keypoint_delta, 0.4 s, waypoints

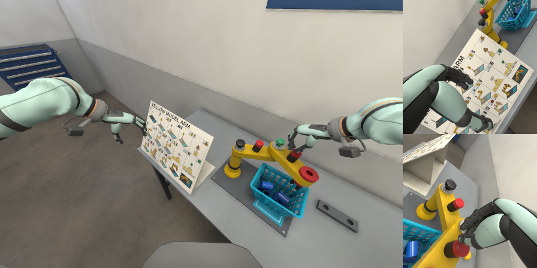R 306 339 283, -1 100 0, -48 0 88, 4, tips 12 31 105, 20 48 106, 5 47 105. L -236 326 324, -1 100 0, -83 0 -55, 64, tips 13 -1 104, 20 -78 106, 5 -78 106. Base. Head 2 40. Camera 633, 0 70 72, 100 0 0

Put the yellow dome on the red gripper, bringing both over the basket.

R520490530506500490494500510t500493500i500507500m500508500 L499500500497500497505500502t500500500i500500500m500500500 B499499500
